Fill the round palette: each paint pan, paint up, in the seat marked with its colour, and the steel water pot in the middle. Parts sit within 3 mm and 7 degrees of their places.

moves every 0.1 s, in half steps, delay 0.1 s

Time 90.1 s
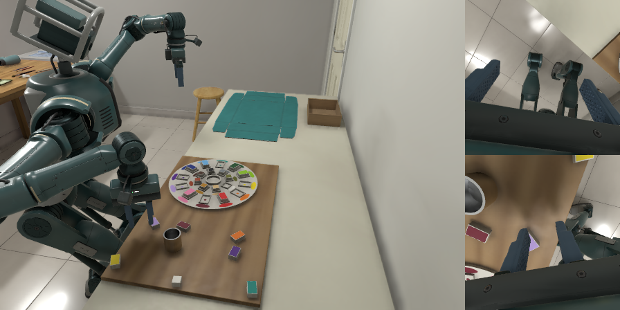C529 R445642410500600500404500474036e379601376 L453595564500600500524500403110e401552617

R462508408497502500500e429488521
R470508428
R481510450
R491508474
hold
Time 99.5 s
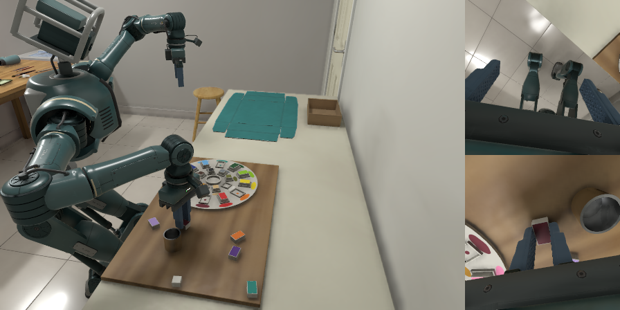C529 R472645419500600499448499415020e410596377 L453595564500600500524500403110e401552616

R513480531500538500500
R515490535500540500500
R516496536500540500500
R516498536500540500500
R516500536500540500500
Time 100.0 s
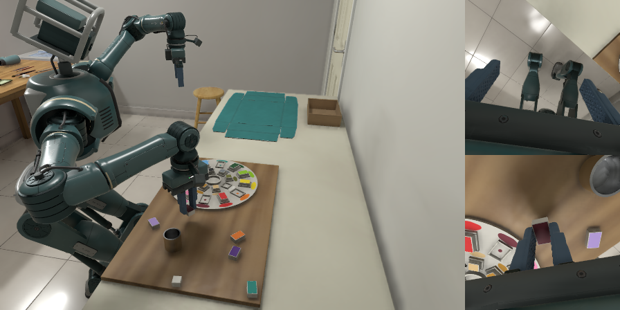C529 R475641427499600499422499437020e419596380 L453595564500600500524500403110e401552616

R515500535500540500500
R515500535500540500500
R515500538500540500500e534498514
R515502538500540500500e534496514
R515502535501538498500e533498516
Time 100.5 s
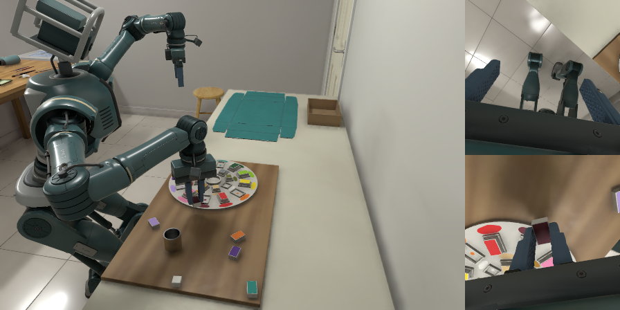C529 R479641436499600500405499469020e428597384 L453595564500600500523500403110e401552617

R515502535501540498500e533502519
R515504535500540500500e533502519
R516510533500538500500e531500519
R513514526500536500500
R508516520500536500500
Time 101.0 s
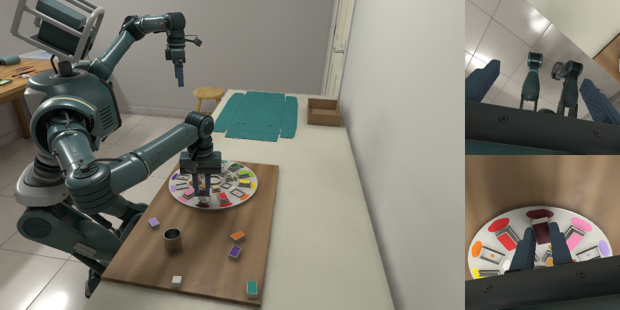C529 R483643445499600500400499503020e436597388 L453595564500600500523500403110e401552617

R504514512500528500500
hold
hold
hold
R500504500
R501510498
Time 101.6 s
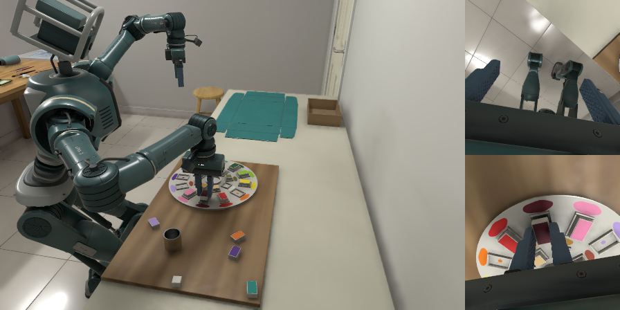C529 R484645447499600500402499519020e437598389 L453595564500600500524500403110e401552617

R501514498
R501514498498500499510
R500510500498500499508
R500506500500500500500
hold
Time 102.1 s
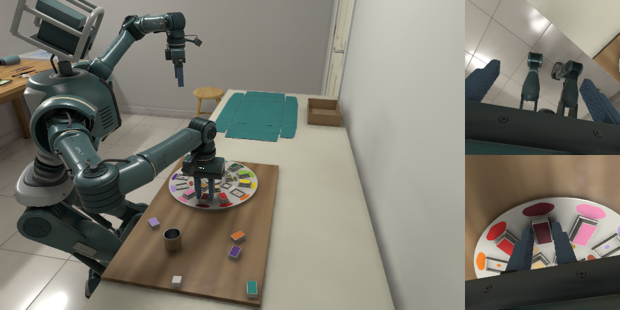C529 R484648447500600499402500519028e437598389 L453595564500600500524500403110e401552617

R500496500
R500484500
R501472496500500500508
R509474477500502500500
R519486452500506500500
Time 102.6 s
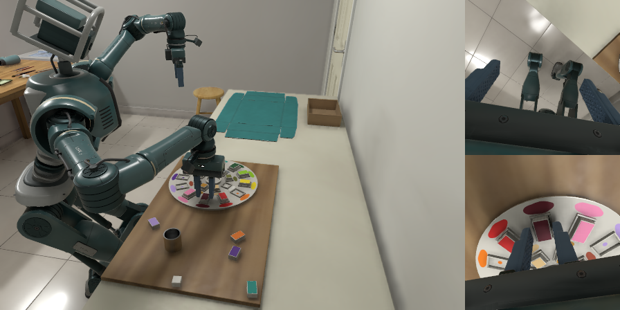C529 R484645447500600500402500518028e437598389 L453595564500600500524500403110e401552617

R531494424500508500500
R539498405500510500500
R543498393500510500500
R543500393500510500500
R542502395498510499500
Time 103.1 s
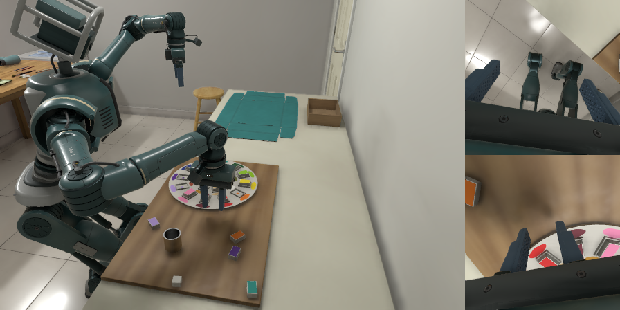C529 R492643427499600500403499525036e431597385 L453595564500600500524500403110e401552617

R542502398498512499500
R542504402498512499500
R538508412498510499500
R528510432498506499500
R520510451500504500500
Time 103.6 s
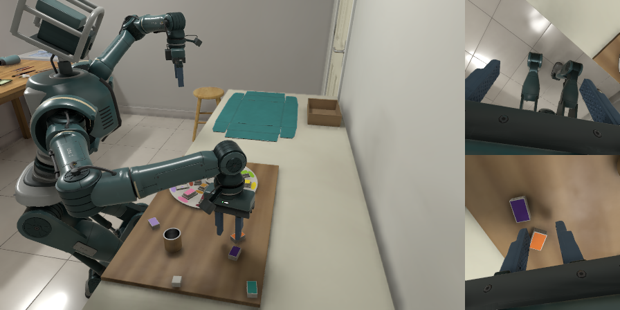C529 R504644400499600500406500535036e431598385 L453595564500600500524500403110e401552617

R510506475
hold
R500500500498500499500
hold
R500502500
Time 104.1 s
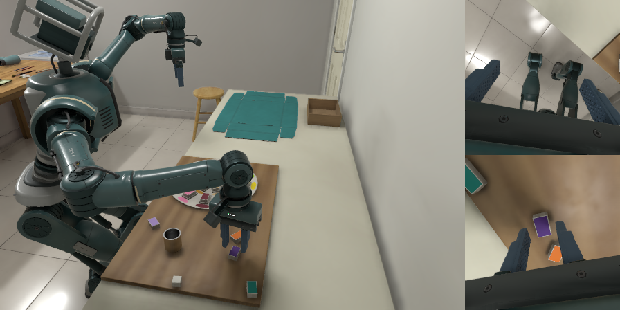C529 R506645395500600500407500536036e432598386 L453595564500600500524500403110e401552617

R502512501
R500522500500500500492
R500524500
R500516500
hold
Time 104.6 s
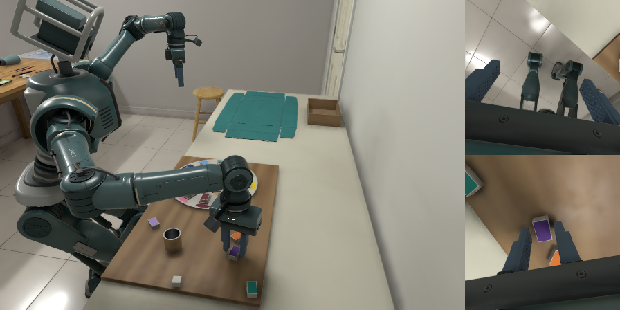C529 R506649395500600500407500536028e431599386 L453595564500600500524500403110e401552617

hold
R500500500
R500500500500500500488
hold
hold
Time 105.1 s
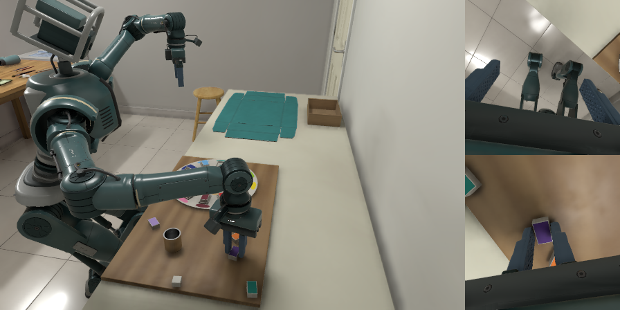C529 R506650395500600500407500536021e431599386 L453595564500600500524500403110e401552617

hold
R500494500
R499480502
R495468511500508500500
R485464531500520500500
R475468553500532500500
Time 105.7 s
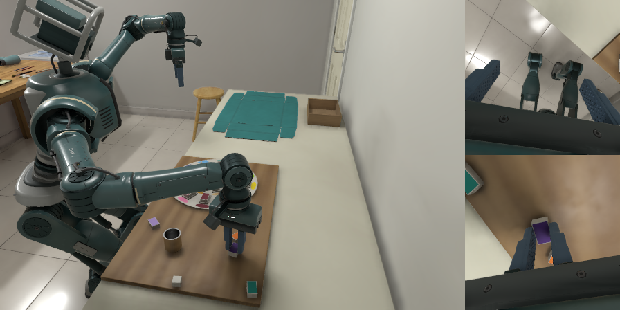C529 R505645396500600499408500540020e431598385 L453595564500600500524500403110e401552617

R463478574500538500500
R456490587500540500500
R454498590502540501500e489492495 Le500502500
R453500592502540501500
R453500592502540501500
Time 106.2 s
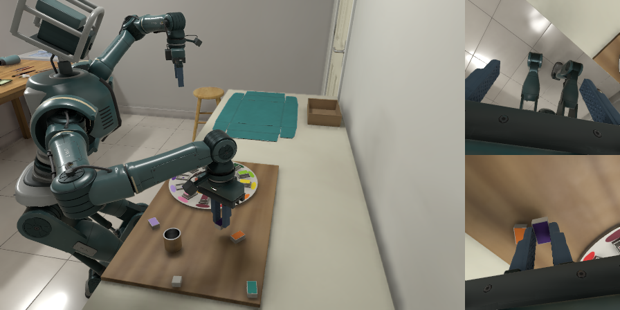C529 R495641417500600499427501568020e428596384 L453595564500600500524500403110e401552617

R455502593502540501500
R456502591502540501500
R456500591502540501500
R453500592500542500500
R453500592500542500500
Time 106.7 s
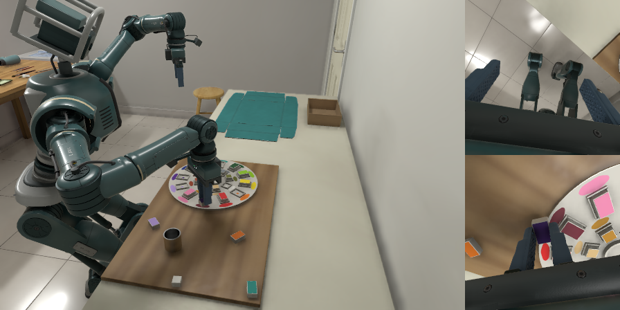C529 R483641440500600500455500589020e433597386 L453595564500600500524500403110e401552617

R456500591500540500500
R457502589502540501500e547498533
R454504590502540501500e550496540
R455506588502540501500e552498544
R459508583500540500500
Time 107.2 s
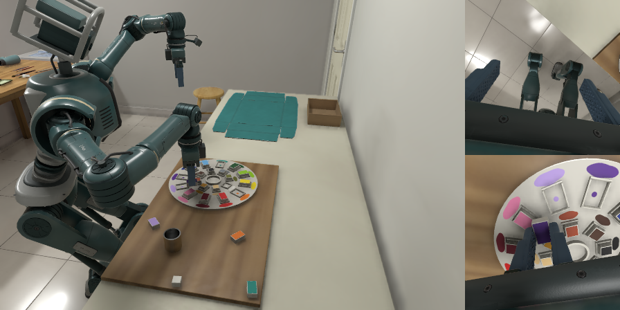C529 R470642463500600499489501599020e445597395 L453595564500600500524500403110e401552617

R466514569500540500500
R474516550500536500500
R484514530502526501500
R494506513502514501500
R498502503500504500500
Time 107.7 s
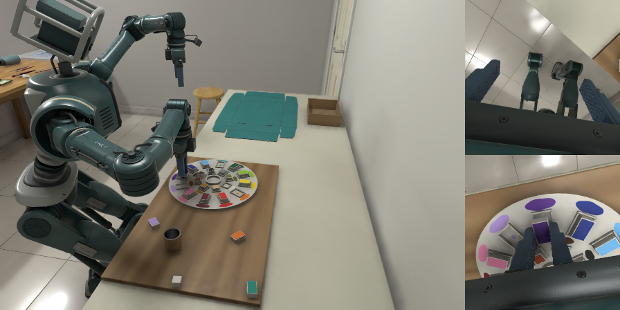C529 R463645477500600499517501599020e452598403 L453595564500600500524500403110e401552616

R500500500
hold
R501502498
R500506500
R500510500
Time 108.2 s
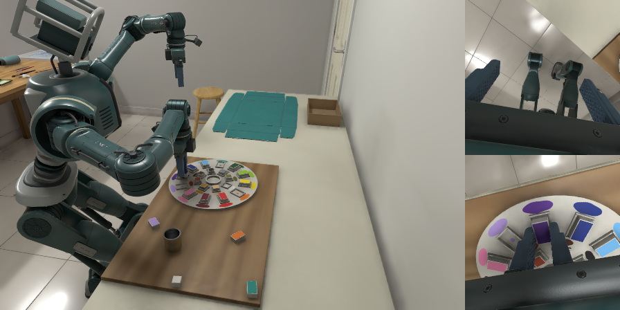C529 R463646477500600499519501598020e452598403 L453595564500600500524500403110e401552617

R500514500
R498512499500500500510
R498506499500500500508
hold
hold
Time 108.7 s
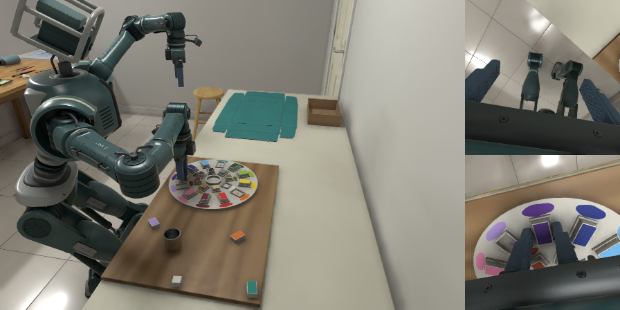C529 R463648477500600500519501598028e452599403 L453595564500600500524500403110e401552617

R500490500
R502474501
R502460487500500500506
R504454463500498500500
R505460433
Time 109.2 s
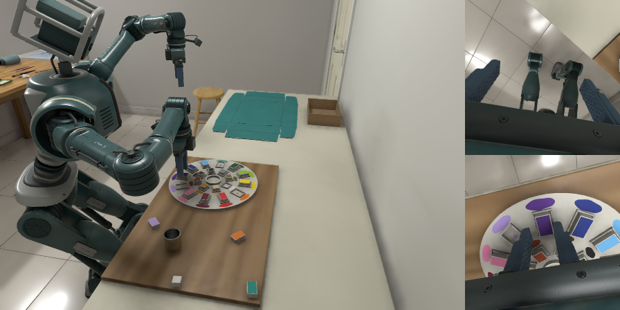C529 R464641474500600499518501598034e450597401 L453595564500600500524500403110e401552617

R508474408500496500500
R510486392500496500500
R510494388500496500500
R512498386500496500500
R512500386499496502500
